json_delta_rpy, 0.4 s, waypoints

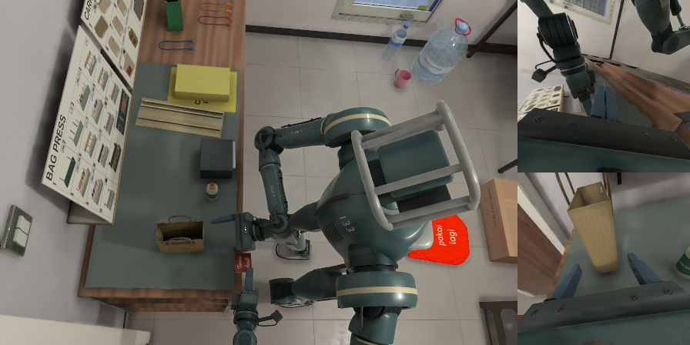R 428 22 90, 91 7 -41, 8 -100 1, 84. L 322 131 100, -9 -93 -35, 3 34 -94, 0. Base. Camera 436 310 1259, -11 -40 -91, -99 0 12

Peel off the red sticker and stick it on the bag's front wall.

{"right": {"position": {"x": 23.2, "y": 1.1, "z": -3.9}, "rotation": {"roll": 0.0, "pitch": 0.1, "yaw": 0.6}, "grip": 0.73}, "left": {"position": {"x": -0.4, "y": -0.6, "z": 0.1}, "rotation": {"roll": 0.1, "pitch": 0.0, "yaw": 0.0}, "grip": 0.01}, "base": {"forward": 0.1, "left": -0.1, "turn_left": 0.0}}
